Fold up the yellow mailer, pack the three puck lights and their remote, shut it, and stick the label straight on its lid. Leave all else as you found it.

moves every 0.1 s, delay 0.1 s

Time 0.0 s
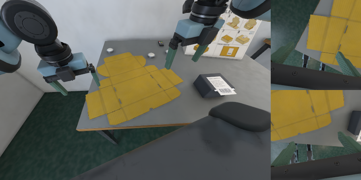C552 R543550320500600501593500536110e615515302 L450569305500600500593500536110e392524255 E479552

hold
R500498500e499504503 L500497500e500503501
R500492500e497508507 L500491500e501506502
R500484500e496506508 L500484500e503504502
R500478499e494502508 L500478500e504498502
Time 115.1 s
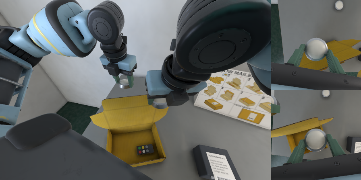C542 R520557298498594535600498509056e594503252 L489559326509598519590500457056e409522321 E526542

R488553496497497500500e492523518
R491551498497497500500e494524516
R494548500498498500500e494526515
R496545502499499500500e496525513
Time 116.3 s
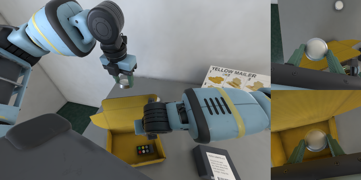C542 R514605298497596529599499514056e586528267 L489559326509598519590500456056e409521321 E526542

R500502501
R498513506
R496526511
R496535510
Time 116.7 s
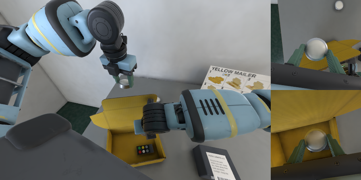C542 R513609300497596529599499514056e585529268 L489559326509598519590500456056e409521321 E526542

R498539507
R499540504e493524505
R499538502e493522504
R499530501e495520502
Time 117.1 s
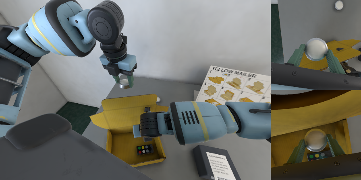C542 R512626303497596529599499514056e582540270 L489559326509598519590500456056e409521321 E526542

R500522501500500501514e496515501
R500512500e499507500
R500505499500500500500e499504500
hold
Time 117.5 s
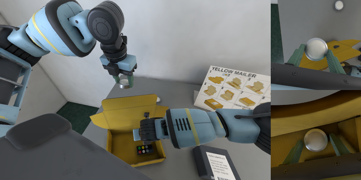C542 R512634303496596529599500514070e580547271 L489559326509598519590500456056e409521321 E526542

hold
hold
R500490500 L500480500
R500479500 L500464500
R501466499 L500471499
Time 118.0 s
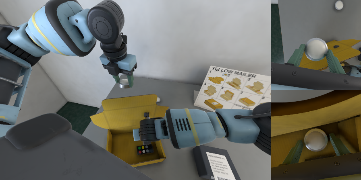C542 R512633303497596529599499514070e581546271 L489556326509598519590500457056e409520321 E526542

R501458498e505471497 L500491499
R500452499e506466495
R500450497500501500500e508468493
R505452488499504500500e511469490
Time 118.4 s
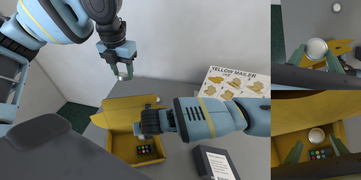C542 R512616302496596529599499514070e583535269 L489549326509598519590500457056e410517320 E526542

R511458478499507500500e513472488
R518461472499508500500e520471483
R524464467498509500500
R530462467498510500500
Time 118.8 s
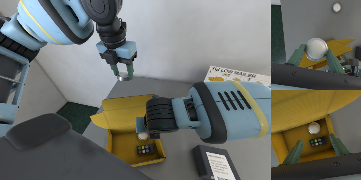C542 R517597294499596529600500506070e589522264 L489549326509598518590500456056e411517320 E526542

R535465468498510500500
R540464472498510500500
R543465476498510500500e537482457
R546466482498510500500e536486453
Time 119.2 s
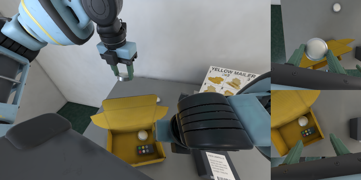C542 R531581281502596527600500491070e603513251 L490550326509598519590500456056e410517320 E526542

R548467487498510500500e535492451
R551467492498510500500
R552469497498509500500
R550471502498509500500
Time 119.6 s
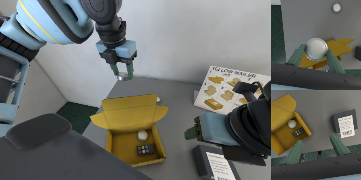C542 R551566274505597524597501477070e618508230 L489549326509598519590500456056e410517320 E526542

R548473506498509500500
R544477510498509500500
R540480511499508500500e506502483
R535484512499507500500e503499488
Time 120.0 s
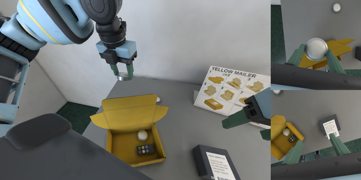C542 R574553276507598520593501463070e626511214 L489549326509598519590500456056e410517320 E526542

R530487512499506500500
R518492508
hold
hold
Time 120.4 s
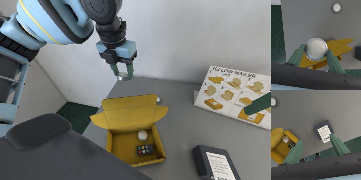C542 R584549280508598518590501457070e627511212 L489549326509598519590500456056e410517320 E526542

hold
hold
B500500501
B500499507
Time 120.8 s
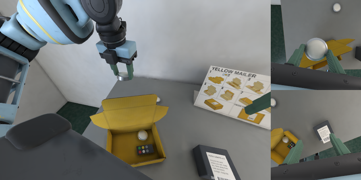C542 R584549280509598519590500457070e627511212 L489549326509598519590500456056e410517320 E526542

B500498518
B500496531
B500494543
B500493554
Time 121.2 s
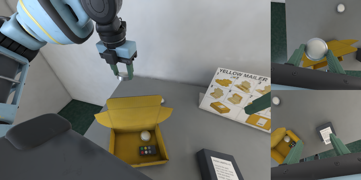C542 R584549280509598519590500457070e627511210 L489549326509598519590500457056e412517322 E526542

B500492563
B500491570
B501490574
B501490576
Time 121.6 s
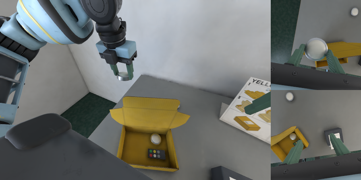C542 R584549280509598519590500457070e627511209 L489549326509598519590500456056e413517323 E526542

B500490576
B500491573
B500491568
B500492561
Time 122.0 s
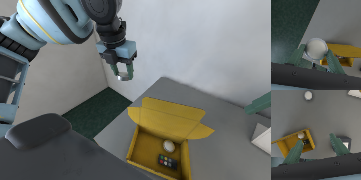C542 R584549280509598519590500457070e627511209 L489549326509598519590500456056e413517323 E526542

B500493552
B501495541
B501496529
B500498516
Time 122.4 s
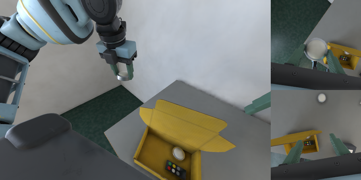C542 R584549280509598519590500457070e627511211 L489549326509598519590500456056e411517321 E526542

hold
hold
hold
hold
